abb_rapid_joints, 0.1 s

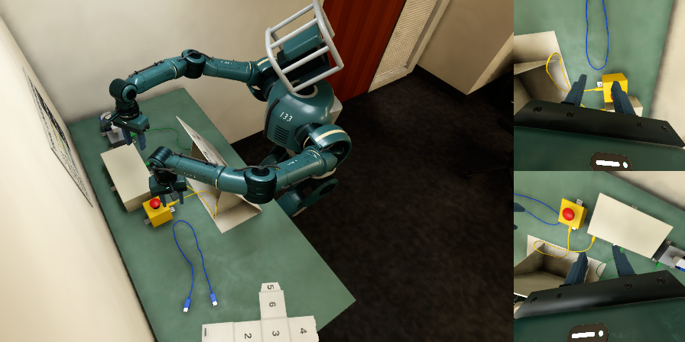R joints 107 13 -97 47 107 -92 -9, 615 -108 287, 8 10 -99, 69 -72 -1, 46. L joints 107 18 -110 70 107 -85 128, 557 111 192, 2 6 -100, 98 -18 1, 46. Torso joints 335. Base. Camera 576 716 1089, -30 -54 -79, -91 41 6
T_ROB_R: MoveAbsJ [107.5,12.9,-97.2,47.1,106.6,-92.1,-9.2], vmax, fine, tool0;
T_ROB_R: g_MoveTo 45.8;
T_ROB_L: MoveAbsJ [106.9,17.9,-109.7,69.9,107.1,-84.5,128.0], vmax, fine, tool0;
T_ROB_L: g_MoveTo 45.8;
Set_torso [335.1];
Set_base [0.0,0.0,0.0];

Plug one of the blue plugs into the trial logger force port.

T_ROB_R: MoveAbsJ [107.5,13.0,-97.2,47.3,106.6,-92.1,-9.1], vmax, fine, tool0;
T_ROB_L: MoveAbsJ [106.9,17.9,-109.7,70.0,107.1,-84.5,128.0], vmax, fine, tool0;
Set_base [-7.0,35.3,0.7];
